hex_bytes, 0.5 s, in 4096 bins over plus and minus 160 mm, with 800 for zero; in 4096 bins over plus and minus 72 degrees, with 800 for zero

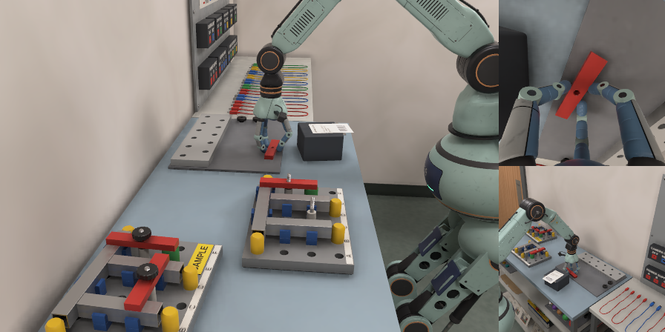R 56 496 1243, -1 100 0, -98 -1 22, 30, tips 0 -27 147, 16 10 147, -20 12 146. Base. Camera 1370, 0 41 91, 100 0 0

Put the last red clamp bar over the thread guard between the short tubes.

801800784800800800F0580085B7E17A17C57DA8407CB7E6800800800
